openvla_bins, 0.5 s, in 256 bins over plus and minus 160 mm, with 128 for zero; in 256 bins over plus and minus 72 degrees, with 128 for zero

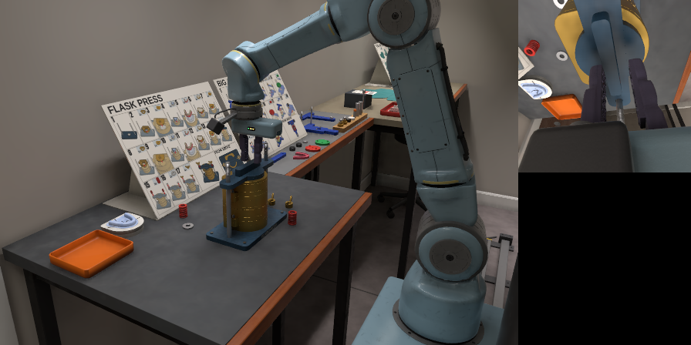R -27 -37 974, 0 94 35, 87 17 -46, 22. Camera 483, 0 -94 -35

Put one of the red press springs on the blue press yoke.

181 137 134 128 78 109 102
